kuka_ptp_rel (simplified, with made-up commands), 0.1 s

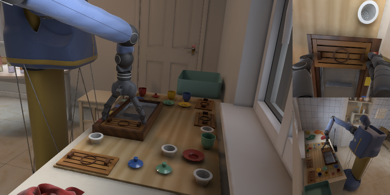R joints 101 72 -121 129 -71 -10 -30, 510 -424 77, 0 2 -100, -100 8 0, 152, tips 0 -92 176, 15 90 178, -15 91 178. Torso joints 752. Base. Camera 761 -1348 475, -16 94 -30, 98 18 4

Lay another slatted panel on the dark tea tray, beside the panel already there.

PTP_REL {A1 0.81, A2 1.72, A3 0.42, A4 -0.03, A5 -1.39, A6 0.45, A7 -1.45}
SET_base({forward 0.0, left -0.1, turn_left -0.04})
